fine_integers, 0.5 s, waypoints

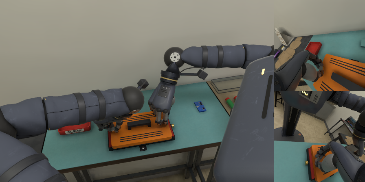R 446 -44 52, 1 0 -100, -65 76 0, 9, tips 15 34 124, 24 56 125, 6 60 125, -10 42 56, -22 42 51. L 487 139 51, 1 -2 -100, -78 -62 1, 9, tips 14 -34 124, 24 -58 125, 7 -58 125, -10 -43 56, -22 -41 51. Base. Camera 19 194 608, 72 -24 -65, -36 -93 -6
44606,-4424,5217,-10775,29406,8,874,1461,3424,12426,2417,5639,12519,576,5955,12490,-997,4202,5599,-2191,4181,5063,48687,13879,5131,28174,-13574,237,922,1417,-3395,12387,2402,-5820,12521,666,-5815,12509,-997,-4333,5568,-2186,-4148,5104,0,0,0

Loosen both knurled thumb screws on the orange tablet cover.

44709,-4284,5118,-21590,22748,-83,0,1454,4726,12017,2279,5091,12326,634,5336,12293,-1043,4148,5665,-2156,4183,5049,48809,13836,5104,31312,-1296,1,0,1687,-4666,11996,2242,-5114,12272,649,-5338,12324,-1009,-4361,5544,-2147,-4148,5107,5,-1,1
